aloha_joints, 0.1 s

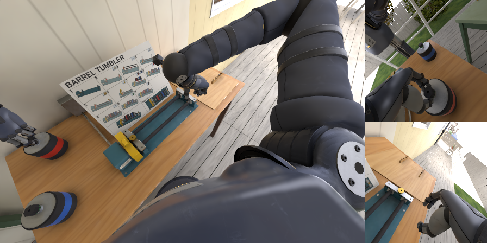R joints 113 41 -115 128 80 -105 151, 426 -227 1015, 0 0 -100, 38 -92 0, 42, tips 15 18 124, 23 75 125, 6 75 125, -10 40 66, -22 39 60. L joints 89 40 -102 40 111 -116 -161, 539 428 961, 1 -1 -100, 95 31 1, 20, tips 14 -26 124, 24 -63 126, 6 -58 124, -10 -42 56, -22 -42 51. Torso joints 711. Base. Camera 112 -31 1407, 47 -22 -85, -43 -90 0
[1.552, 0.702, -1.788, 0.693, 1.945, -2.021, -2.819, 0.21, 0.014, -0.026, 0.124, 0.024, -0.063, 0.126, 0.006, -0.058, 0.124, -0.010, -0.042, 0.056, -0.022, -0.042, 0.051, 1.964, 0.709, -2.004, 2.237, 1.395, -1.824, 2.629, 0.44, 0.015, 0.018, 0.124, 0.023, 0.075, 0.125, 0.006, 0.075, 0.125, -0.010, 0.040, 0.066, -0.022, 0.039, 0.060, 0.711, 0.000, 0.000, 0.000]

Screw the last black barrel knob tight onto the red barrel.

[1.589, 0.678, -1.901, 0.728, 1.910, -2.015, -2.990, 0.06, 0.016, -0.044, 0.119, 0.022, -0.050, 0.122, 0.006, -0.052, 0.122, -0.010, -0.041, 0.057, -0.021, -0.042, 0.051, 1.962, 0.703, -2.003, 2.234, 1.397, -1.825, 2.631, 0.44, 0.015, 0.019, 0.124, 0.023, 0.076, 0.126, 0.006, 0.075, 0.125, -0.010, 0.040, 0.065, -0.021, 0.039, 0.059, 0.711, 0.000, 0.000, 0.000]
